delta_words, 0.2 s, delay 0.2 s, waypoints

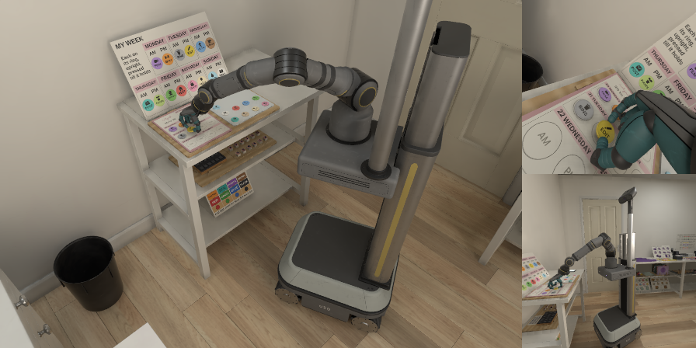R -260 852 1148, 0 100 0, -81 0 59, 16, tips 13 19 91, 15 57 92, 5 38 54. Base. Camera 877, -1 68 73, 100 1 0

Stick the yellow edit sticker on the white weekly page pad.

R down 5 away 1 tipaway 0 close 15t500501499i501495498m500499501 B500500500
